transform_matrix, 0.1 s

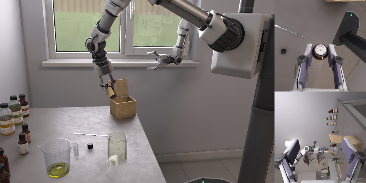R 634 -125 1008, 51 86 -4, -9 1 -100, 88. L 503 414 969, -15 -24 -96, -46 -84 28, 31. Camera -196 1217 1311, 53 -79 -31, -82 -57 4
right matrix: 0.855 -0.087 0.512 0.634 -0.513 0.008 0.858 -0.125 -0.078 -0.996 -0.038 1.008; gripper: 0.088
left matrix: 0.872 -0.465 -0.152 0.503 -0.489 -0.839 -0.240 0.414 -0.016 0.283 -0.959 0.969; gripper: 0.031

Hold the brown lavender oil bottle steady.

right matrix: 0.875 0.173 0.452 0.644 -0.435 -0.127 0.891 -0.087 0.211 -0.977 -0.036 1.009; gripper: 0.087
left matrix: 0.846 -0.528 -0.068 0.534 -0.513 -0.775 -0.370 0.360 0.143 0.348 -0.927 0.983; gripper: 0.000
